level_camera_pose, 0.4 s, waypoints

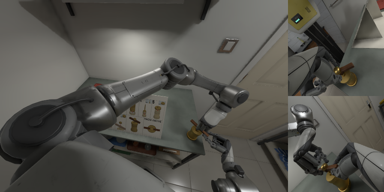R 359 552 213, -53 26 81, 84 0 55, 5, tips 16 33 134, 18 60 136, 7 49 67, -11 46 60. L 329 532 254, 0 100 0, 78 0 62, 19, tips 14 -26 134, 16 -75 136, 7 -48 81, -11 -43 71. Base. Head 32 47. Camera 684, 0 73 68, 100 0 0
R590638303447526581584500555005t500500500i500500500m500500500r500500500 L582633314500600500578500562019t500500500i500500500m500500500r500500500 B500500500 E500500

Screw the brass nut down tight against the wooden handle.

R590638303447526581584500555000t501518494i501485494 L582633313500600500578500562008t501492500i500507500
